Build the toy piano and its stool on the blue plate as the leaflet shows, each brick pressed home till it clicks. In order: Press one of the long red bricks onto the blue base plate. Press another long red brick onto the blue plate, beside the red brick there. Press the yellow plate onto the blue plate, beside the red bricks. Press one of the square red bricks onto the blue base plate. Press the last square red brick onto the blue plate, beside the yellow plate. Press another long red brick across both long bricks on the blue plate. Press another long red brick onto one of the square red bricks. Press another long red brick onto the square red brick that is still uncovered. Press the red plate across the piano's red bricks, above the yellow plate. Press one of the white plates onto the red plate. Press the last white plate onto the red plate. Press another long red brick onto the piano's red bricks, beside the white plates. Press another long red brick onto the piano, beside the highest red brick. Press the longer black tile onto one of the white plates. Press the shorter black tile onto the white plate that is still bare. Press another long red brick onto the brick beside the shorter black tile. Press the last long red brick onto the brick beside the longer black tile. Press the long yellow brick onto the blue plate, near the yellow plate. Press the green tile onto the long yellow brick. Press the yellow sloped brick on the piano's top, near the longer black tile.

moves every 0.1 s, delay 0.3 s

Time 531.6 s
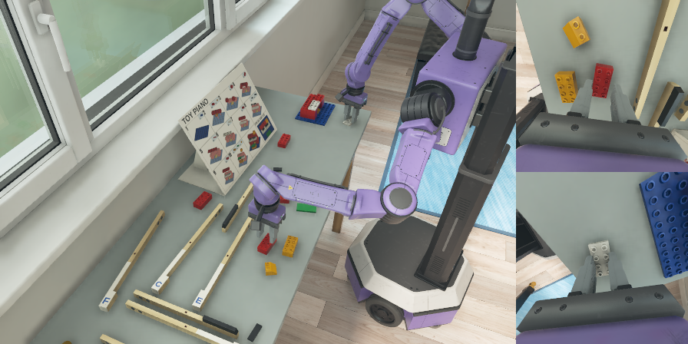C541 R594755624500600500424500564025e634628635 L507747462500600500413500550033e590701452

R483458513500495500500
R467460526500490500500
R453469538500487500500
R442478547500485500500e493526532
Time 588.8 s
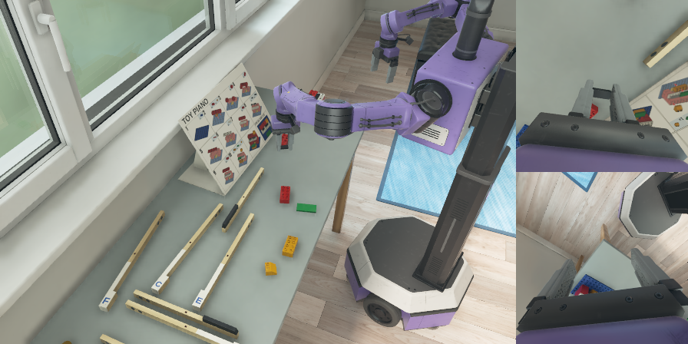C541 R623717646500600500541500409094e699659683 L526740566500600500402500478031e547654493

L535492580501469500500e506486577
L535491580501469500500e513489577
L535491580501469500500e519493576
L535493578501470500500e525497573
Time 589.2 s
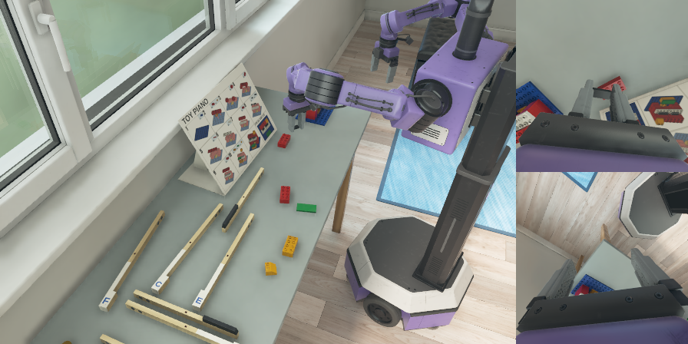C541 R623717646500600500541500409094e699659683 L538738592500600499416499446031e547648520

L533494575502472500500e528502568
L527500562502476501500e526507556
L520507546502482501500
L511511527501488500500
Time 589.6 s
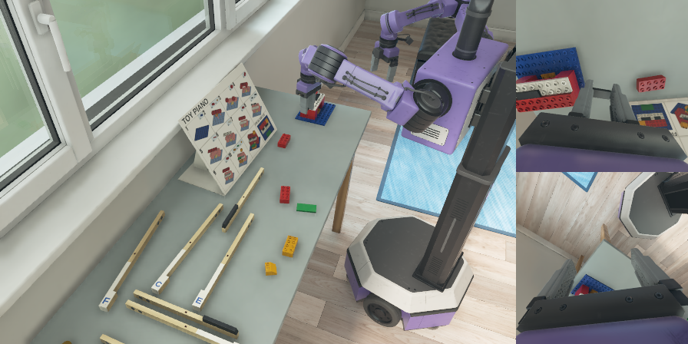C541 R623717646500600500541500409094e699659683 L550735618500600499440499420031e554646545

L504511513501492500500
L501508505
L500505502
hold
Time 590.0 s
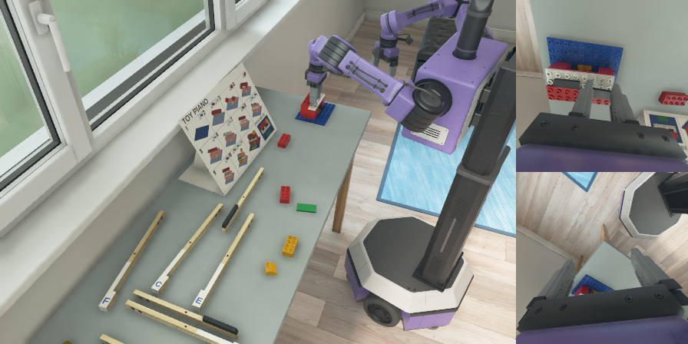C541 R623717647500600500541500409094e699659683 L557737633500600499458499409031e560649556

hold
hold
L500503499
L500506499
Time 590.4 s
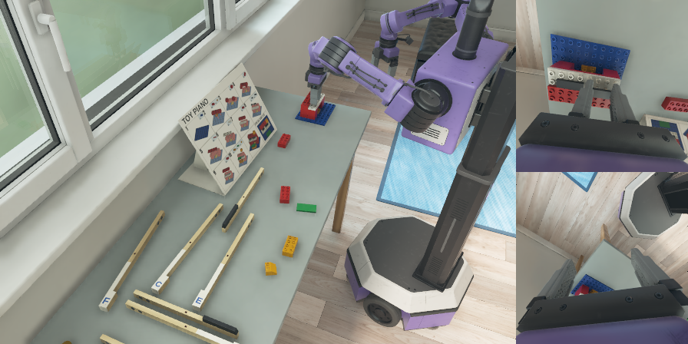C541 R623717647500600500541500409094e699659683 L557739634500600500460500408031e561650557

L500507499
L500506500
L499503500
hold
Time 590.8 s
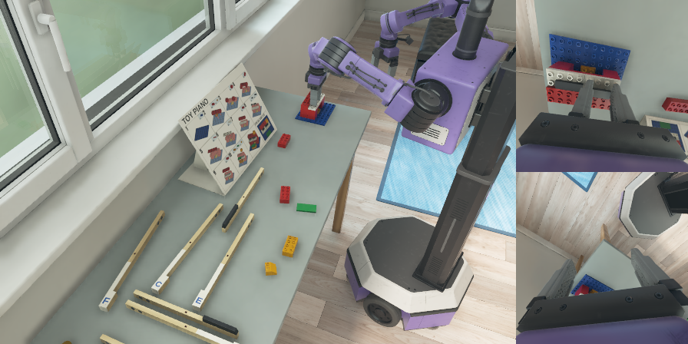C541 R623717646500600500541500409094e699659683 L557740633500600500460500408031e560650557

L499501500
L499503500
L500505500
L500507500
L500508500
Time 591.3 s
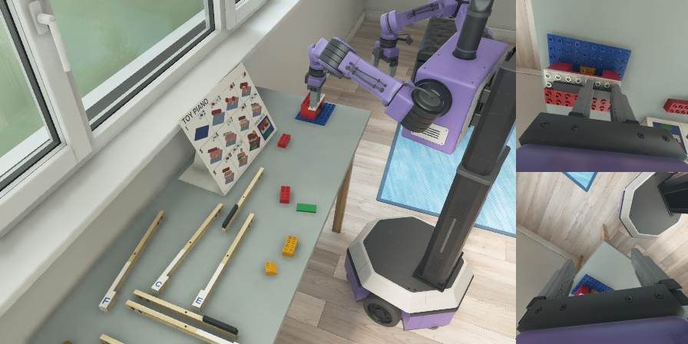C541 R623717646500600500541500409094e699659683 L557741633500600500460500408031e560651557

L500509500
L500510500
hold
hold
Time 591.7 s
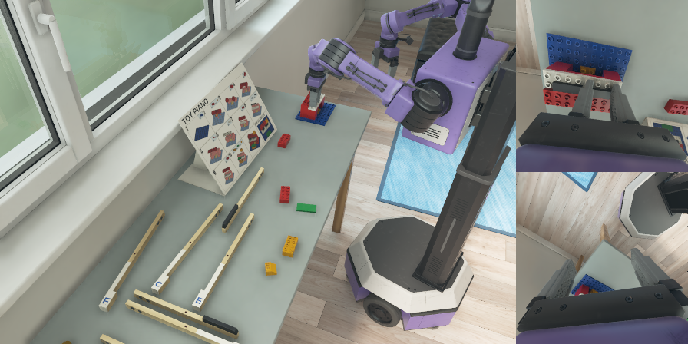C541 R623717646500600500541500409094e699659683 L557742634500600500460500408031e561652558

L500505500
L500501500
L500500500
L500500500500500500510
L500500500500500500507
